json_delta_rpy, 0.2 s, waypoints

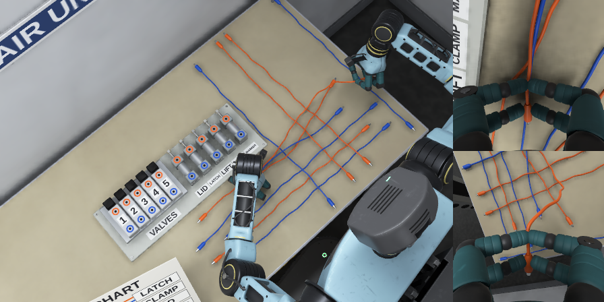R 353 -427 189, -3 31 -95, 89 -43 -17, 0, tips 19 -5 107, 19 5 107, -19 10 107, -19 -10 108. L 436 -25 1, 0 -2 -100, -99 -16 0, 0, tips 19 6 109, 19 -8 109, -19 -12 109, -19 11 109. Base. Camera 133 336 1703, 24 -22 -94, -77 -64 -4

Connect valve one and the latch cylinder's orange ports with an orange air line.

{"right": {"position": {"x": -0.3, "y": 0.1, "z": 0.1}, "thumb": {"thumb_x": 0.0, "thumb_y": 10.6, "thumb_z": -9.2}, "index": {"index_x": 0.0, "index_y": -16.2, "index_z": -16.4}, "middle": {"middle_x": 0.0, "middle_y": -16.4, "middle_z": -14.7}, "ring": {"ring_x": 0.0, "ring_y": 17.7, "ring_z": -17.0}}, "left": {"position": {"x": 1.7, "y": -0.3, "z": -5.6}, "rotation": {"roll": -0.1, "pitch": -0.3, "yaw": 0.0}, "thumb": {"thumb_x": 0.0, "thumb_y": -3.1, "thumb_z": -2.3}, "index": {"index_x": 0.0, "index_y": 4.3, "index_z": -2.5}, "middle": {"middle_x": 0.0, "middle_y": 3.5, "middle_z": -1.7}, "ring": {"ring_x": 0.0, "ring_y": -3.4, "ring_z": -1.7}}, "base": {"forward": -0.1, "left": 0.0, "turn_left": 0.0}}
